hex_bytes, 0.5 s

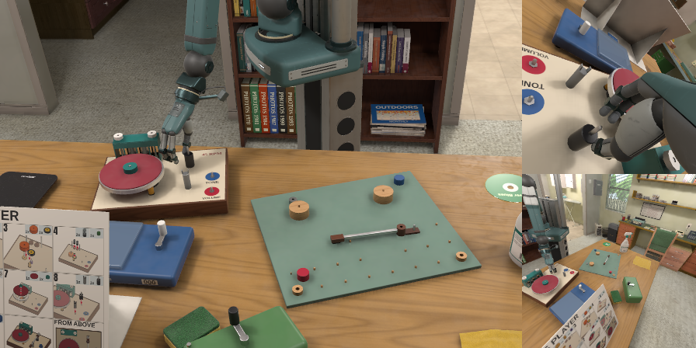R -266 835 1314, -5 100 -7, -59 -8 -81, 32, tips 12 24 124, 24 70 125, 6 71 125. Base. Camera 924, -4 57 82, 100 6 0

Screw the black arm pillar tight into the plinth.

9067E27FC803809777C4782E80C800800800800800800800800800800
